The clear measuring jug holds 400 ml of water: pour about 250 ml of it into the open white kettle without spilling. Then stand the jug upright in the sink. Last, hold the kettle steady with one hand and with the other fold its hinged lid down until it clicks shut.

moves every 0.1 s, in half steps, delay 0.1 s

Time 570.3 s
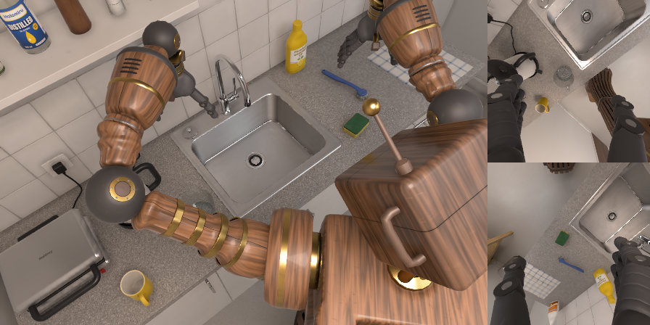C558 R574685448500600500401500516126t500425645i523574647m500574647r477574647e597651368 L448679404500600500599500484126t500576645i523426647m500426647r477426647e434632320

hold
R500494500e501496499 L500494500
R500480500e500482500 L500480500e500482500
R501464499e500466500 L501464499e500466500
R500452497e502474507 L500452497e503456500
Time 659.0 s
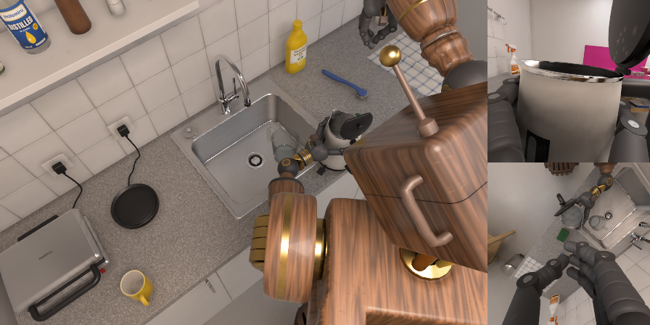C558 R574666448500600500401500515000t500492645i523502646m500506648r477502646e596632368 L567767442585488551551500414119t500568646i523435647m500431647r477424645e505757329

R500500500
L499500499
hold
hold
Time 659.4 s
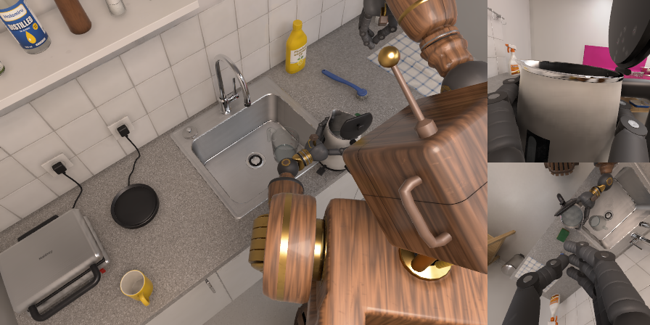C558 R574666448500600500401500516000t500492645i523502646m500506648r477502646e597632368 L567767442586488550551500414119t500568646i523435647m500431647r477423645e505757329

hold
R499498499
hold
hold
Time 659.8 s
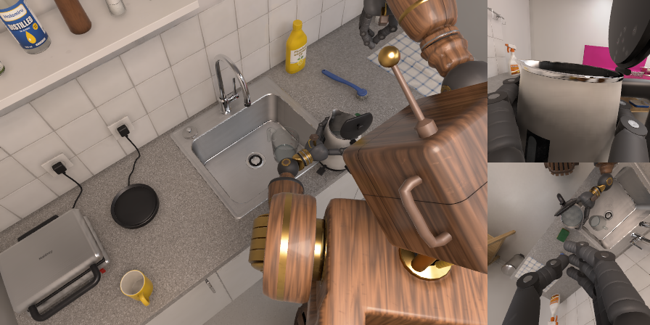C558 R575666448500600500401500516000t500492645i523502646m500506648r477502646e597632368 L567767442586488550551500414119t500568646i523435647m500431647r477423645e505757329

hold
hold
L499498499
R499498499
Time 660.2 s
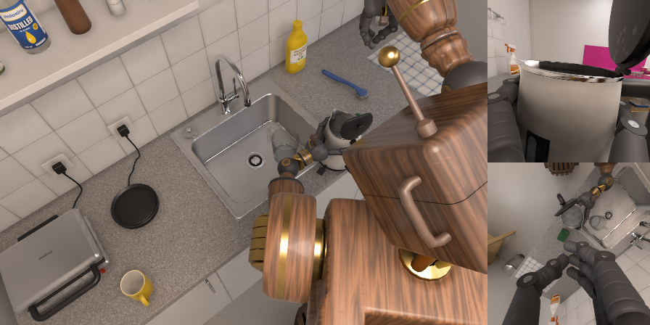C558 R575666447500600500401500516000t500492645i523502646m500506648r477502646e597632368 L567767442586488550551500414119t500568646i523435647m500431647r477423645e505757329

L496500499
hold
hold
hold
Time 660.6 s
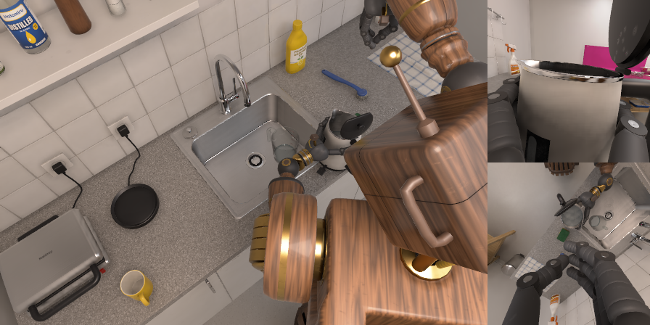C558 R575666448500600500401500516000t500492645i523502646m500506648r477502646e597633368 L568767442585488551551500414119t500568646i523435647m500431647r477423645e505757329

hold
hold
L499498499
R499500499
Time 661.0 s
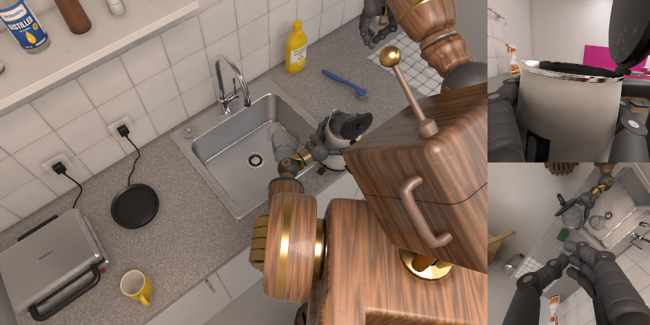C558 R575666448500600500401500516000t500492645i523502646m500506648r477502646e597633369 L567767442585488551551500414119t500568646i523435647m500431647r477423645e505757329

hold
R499500499
hold
L496500499
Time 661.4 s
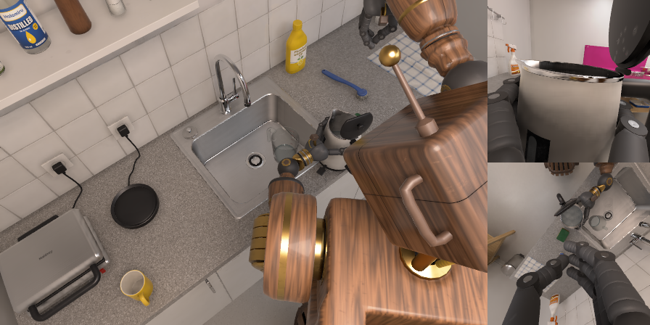C558 R575666448500600500401500515000t500492645i523502646m500506648r477502646e596632368 L567767442585488551551500414119t500568646i523435647m500431647r477423645e505757329

R499498499
hold
L499500499
hold
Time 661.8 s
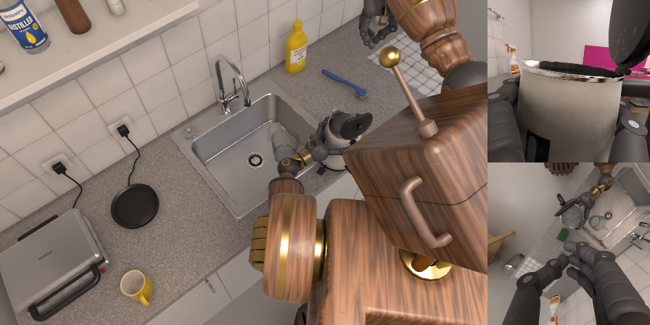C558 R575666448500600500401500516000t500492645i523502646m500506648r477502646e597632368 L567767442586488551551500414119t500568646i523435647m500431647r477423645e505757329

hold
hold
hold
L496498499
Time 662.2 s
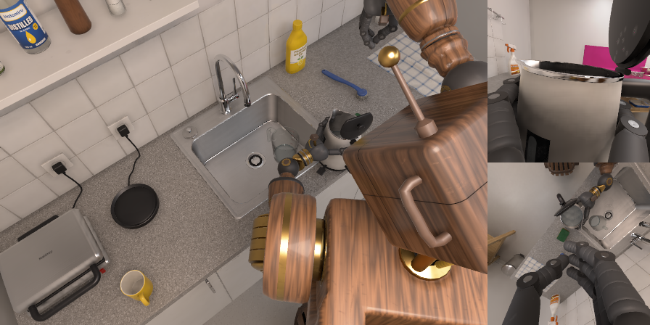C558 R575666448500600500401500516000t500492645i523502646m500506648r477502646e597632368 L567767442586488550551500414119t500568646i523435647m500431647r477423645e505757329

hold
hold
hold
R499498499 L497500497
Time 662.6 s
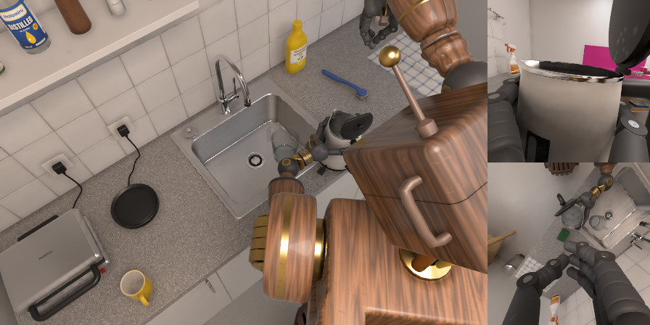C558 R575666447500600500401500516000t500492645i523502646m500506648r477502646e597632368 L568767442586488550551500414119t500568646i523435647m500431647r477423645e505757329

L496500499
hold
Lr500509503
hold
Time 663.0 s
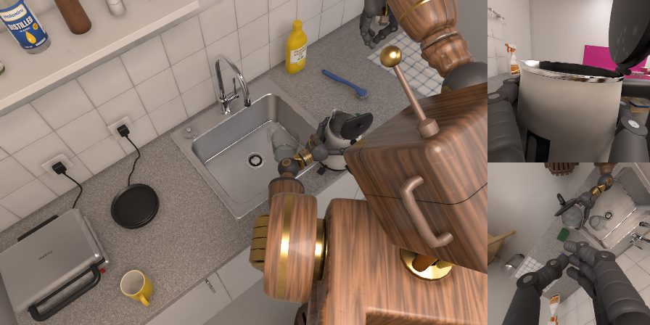C558 R575666448500600500401500516000t500492645i523502646m500506648r477502646e597633368 L568767442585488551551500414119t500568646i523435647m500431647r477424645e505757329

R496500499
hold
hold
hold
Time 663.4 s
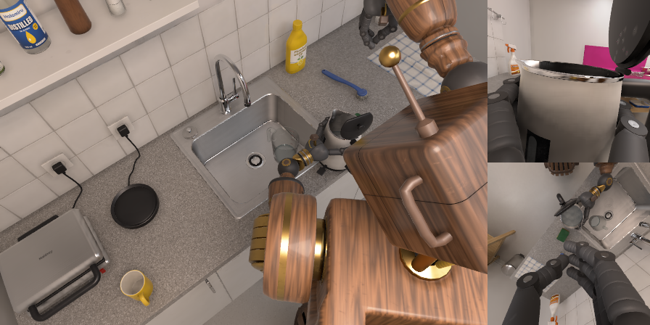C558 R575666448500600500401500516000t500492645i523502646m500506648r477502646e597633368 L567767442585488551551500414119t500568646i523435647m500431647r477424645e505757329

hold
hold
hold
hold
